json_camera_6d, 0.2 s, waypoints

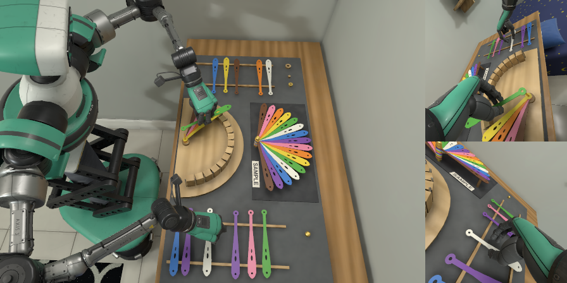R -12 263 916, 0 52 85, 100 0 0, 21, tips 15 29 125, 24 64 126, 6 65 126, -10 40 66, -21 39 59. L -40 -74 1050, 1 52 85, -55 -71 44, 7, tips 14 -32 126, 25 -52 126, 6 -55 126, -10 -41 61, -21 -40 55. Base. Camera 1768, -1 -53 -85
{"right": {"position": [-0.012, 0.263, 0.916], "rotation": [-0.002, -0.855, 0.519, 1.000, 0.000, 0.003], "gripper": 0.021, "thumb": [0.015, 0.029, 0.125], "index": [0.024, 0.064, 0.126], "middle": [0.006, 0.065, 0.126], "ring": [-0.010, 0.040, 0.066], "little": [-0.021, 0.039, 0.059]}, "left": {"position": [-0.040, -0.074, 1.050], "rotation": [-0.833, 0.476, -0.281, -0.552, -0.707, 0.442], "gripper": 0.007, "thumb": [0.014, -0.032, 0.126], "index": [0.025, -0.052, 0.126], "middle": [0.006, -0.055, 0.126], "ring": [-0.010, -0.041, 0.061], "little": [-0.021, -0.040, 0.055]}, "base": [0.000, 0.000, 0.000]}

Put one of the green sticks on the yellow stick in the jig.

{"right": {"position": [-0.011, 0.266, 0.918], "rotation": [0.010, -0.853, 0.521, 1.000, 0.010, -0.004], "gripper": 0.021, "thumb": [0.015, 0.029, 0.125], "index": [0.024, 0.064, 0.126], "middle": [0.006, 0.065, 0.126], "ring": [-0.010, 0.040, 0.066], "little": [-0.021, 0.040, 0.059]}, "left": {"position": [-0.040, -0.074, 1.051], "rotation": [-0.833, 0.476, -0.281, -0.553, -0.706, 0.442], "gripper": 0.000, "thumb": [0.016, -0.042, 0.123], "index": [0.023, -0.048, 0.124], "middle": [0.006, -0.050, 0.123], "ring": [-0.010, -0.041, 0.060], "little": [-0.021, -0.040, 0.055]}, "base": [0.000, 0.000, 0.000]}
